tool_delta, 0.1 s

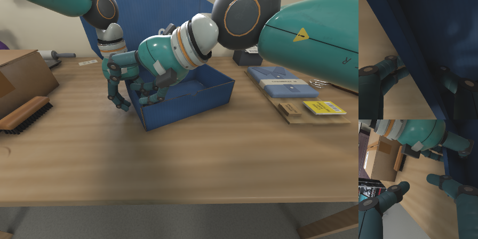R -112 146 270, -80 54 28, 61 72 33, 41, tips 0 -22 145, 12 21 146, -12 51 147. L -143 257 357, 7 100 0, 100 -7 2, 29, tips 0 25 146, 12 -21 146, -12 -21 146. Base. Head 0 42. Camera 1037, 0 67 74, 100 0 0

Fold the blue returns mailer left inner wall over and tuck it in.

R510528452495495505498t500499500i500501500m500488500 L500499501500500500497t500497499i500501500m500501500 B500500500
